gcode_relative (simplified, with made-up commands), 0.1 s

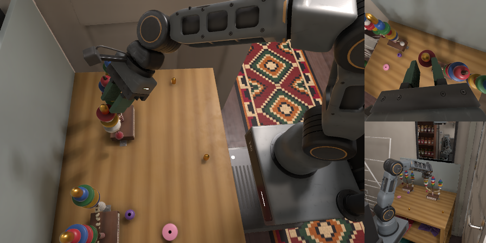R 582 -93 260, 60 37 -71, 52 -86 0, 29. Base. Camera 478 187 716, -9 -43 -90, -99 9 6

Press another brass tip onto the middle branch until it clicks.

G91 G1 X-18.2 Y-0.7 Z-8.4 A-0.1 B0.0 C3.6 S28.9
